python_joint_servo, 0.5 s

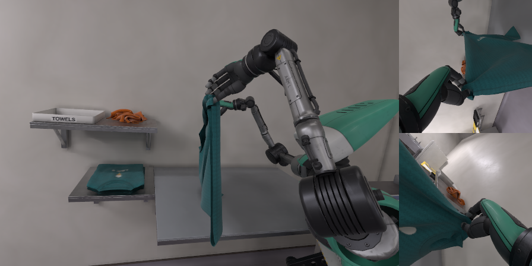R joints 91 62 -23 94 60 -76 4, 608 -409 1224, 59 -11 -80, 81 15 57, 0, tips 14 44 122, 17 59 127, 4 58 126, -13 50 122, -27 51 109. L joints 143 48 -66 88 106 -81 -42, 501 151 1333, 74 4 -67, -14 99 -9, 0, tips 15 -44 122, 18 -59 125, 4 -58 125, -13 -53 121, -28 -54 109. Torso joints 154. Base. Camera 389 776 1354, 22 -96 -19, -97 -24 9
right.servo_j([1.586, 1.083, -0.394, 1.649, 1.051, -1.328, 0.071])
right.gripper.move(0.000)
right.move_thumb(0.014, 0.044, 0.122)
right.move_index(0.017, 0.059, 0.127)
right.move_middle(0.004, 0.058, 0.126)
right.move_ring(-0.013, 0.050, 0.122)
right.move_little(-0.027, 0.051, 0.109)
left.servo_j([2.495, 0.831, -1.150, 1.534, 1.846, -1.409, -0.726])
left.gripper.move(0.000)
left.move_thumb(0.015, -0.044, 0.122)
left.move_index(0.018, -0.059, 0.125)
left.move_middle(0.004, -0.058, 0.125)
left.move_ring(-0.013, -0.053, 0.121)
left.move_little(-0.028, -0.054, 0.109)
torso.move(0.154)
base.move(0.000, 0.000, 0.000)

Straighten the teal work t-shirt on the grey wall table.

right.servo_j([1.697, 1.007, -0.397, 1.719, 0.966, -1.396, 0.232])
right.move_thumb(0.019, 0.070, 0.108)
right.move_index(0.020, 0.036, 0.117)
right.move_middle(0.005, 0.047, 0.120)
left.servo_j([2.511, 0.822, -1.092, 1.354, 1.829, -1.439, -0.993])
left.move_thumb(0.019, -0.069, 0.109)
left.move_index(0.020, -0.041, 0.118)
left.move_middle(0.004, -0.049, 0.121)
